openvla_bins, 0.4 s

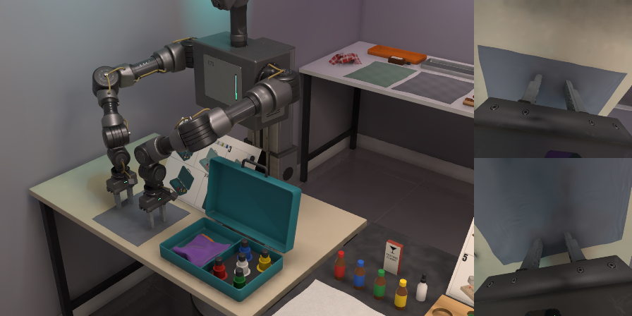R -427 174 2266, 2 88 47, -66 36 -66, 44. L -289 230 2156, 2 88 48, -66 37 -65, 44. Base. Camera 1230, -2 -88 -47

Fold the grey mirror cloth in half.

128 131 130 128 128 128 102 128 131 129 128 128 128 102 128 128 128
